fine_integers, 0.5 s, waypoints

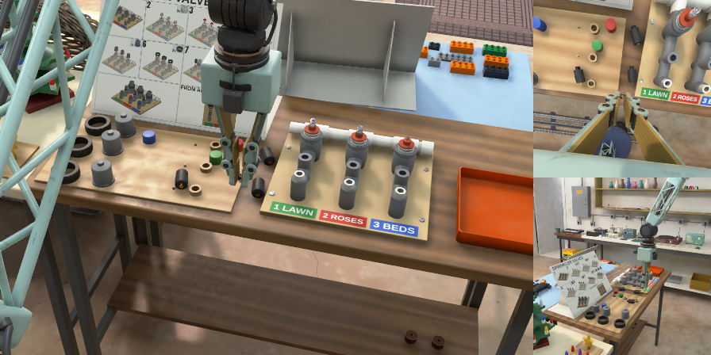R 667 -363 892, 0 1 -100, -43 -90 -1, 10. Base. Camera -273 -190 1662, 75 -18 -63, -21 -98 3
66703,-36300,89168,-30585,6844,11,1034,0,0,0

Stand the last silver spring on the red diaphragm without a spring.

68598,-55627,93549,-30665,6861,-18,745,12,21,-1
